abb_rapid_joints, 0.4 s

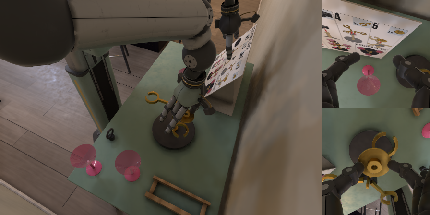R joints 122 30 -118 113 -70 21 -70, 483 -146 268, 0 -1 -100, -49 -87 1, 35, tips 0 -28 145, 23 89 140, 0 25 147, -23 80 145. L joints 125 44 -115 123 -72 4 -91, 519 201 303, 30 -2 -95, 21 -97 9, 50, tips 0 35 145, 23 -99 132, 0 -33 146, -23 -102 129. Torso joints 766. Base. Camera 570 -487 761, -28 53 -80, 88 48 1
T_ROB_R: MoveAbsJ [122.0,30.0,-117.7,113.5,-70.1,20.6,-70.5], vmax, fine, tool0;
T_ROB_R: g_MoveTo 35.2;
T_ROB_R: Set_thumb [0.0,-27.6,144.7];
T_ROB_R: Set_index [23.0,88.7,140.3];
T_ROB_R: Set_middle [0.0,25.4,146.6];
T_ROB_R: Set_ring [-23.0,79.6,144.7];
T_ROB_L: MoveAbsJ [125.2,44.3,-114.7,122.9,-71.9,4.1,-90.5], vmax, fine, tool0;
T_ROB_L: g_MoveTo 50.0;
T_ROB_L: Set_thumb [0.0,35.0,144.6];
T_ROB_L: Set_index [23.0,-99.0,132.4];
T_ROB_L: Set_middle [0.0,-32.7,146.4];
T_ROB_L: Set_ring [-23.0,-102.5,129.0];
Set_torso [766.3];
Set_base [0.0,0.0,0.0];

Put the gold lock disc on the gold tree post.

T_ROB_R: MoveAbsJ [122.9,24.6,-111.4,122.1,-69.0,21.5,-63.7], vmax, fine, tool0;
T_ROB_R: g_MoveTo 20.4;
T_ROB_R: Set_thumb [0.0,-18.5,142.1];
T_ROB_R: Set_index [23.0,88.0,140.0];
T_ROB_R: Set_middle [0.0,9.6,141.9];
T_ROB_R: Set_ring [-23.0,79.2,144.8];
T_ROB_L: g_MoveTo 49.7;
T_ROB_L: Set_thumb [0.0,35.4,144.6];
T_ROB_L: Set_index [23.0,-103.0,128.5];
T_ROB_L: Set_middle [0.0,-32.9,146.5];
T_ROB_L: Set_ring [-23.0,-101.8,129.4];
Set_base [-0.1,-0.1,0.0];
